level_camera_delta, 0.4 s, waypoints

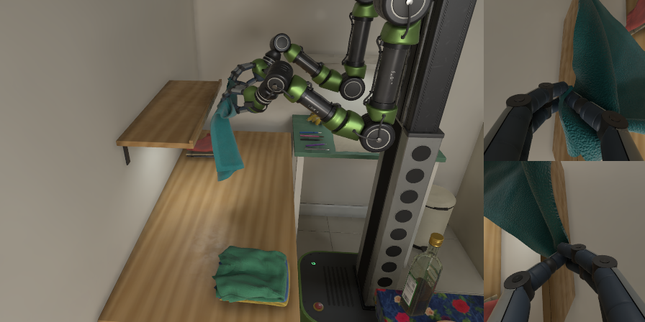R -32 431 1364, -89 21 -41, -24 -97 2, 0, tips 0 -5 146, 12 0 147, -12 8 148. L -53 431 1147, -78 21 58, 24 97 -2, 0, tips 0 7 145, 12 -4 146, -12 -5 147. Base. Camera 891, 0 51 86, 100 1 0

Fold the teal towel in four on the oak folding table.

R500500500t500513493i500492496m500487495 L500500500t500475486i500518490m500521489 B500500500
